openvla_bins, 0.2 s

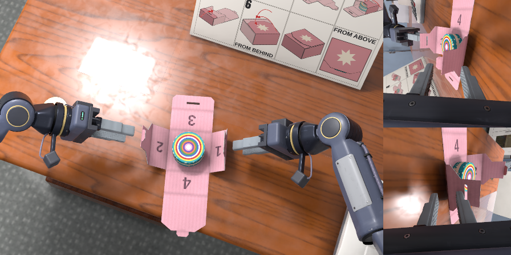R 111 43 1289, -78 14 61, -63 -29 -72, 28. L -142 13 1258, 90 20 39, -44 26 86, 43. Base. Camera 1294, 0 -32 -95

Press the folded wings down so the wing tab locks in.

128 128 129 128 131 127 64 128 130 133 128 125 129 100 128 128 128
